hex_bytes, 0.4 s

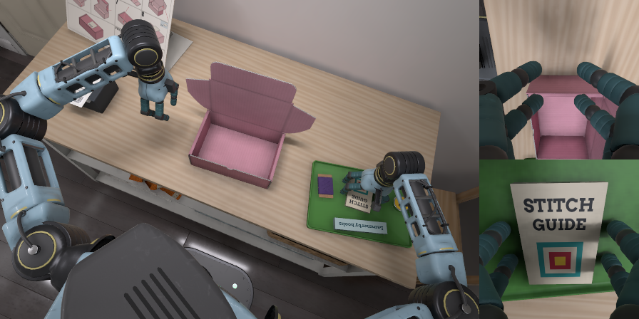R 420 843 251, 0 100 0, -95 0 31, 89, tips 18 -53 131, 19 52 131, -19 52 131, -19 -52 131. L -162 673 421, 0 100 0, 30 0 95, 31, tips 18 24 131, 19 -24 131, -19 -24 131, -19 24 131. Base. Camera 862, 5 92 38, 100 -6 0

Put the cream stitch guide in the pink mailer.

80080080080080080049B8008368018007BE8018007B9801800836801800800800800800800B7E800800800800800800800800800800800800800800800
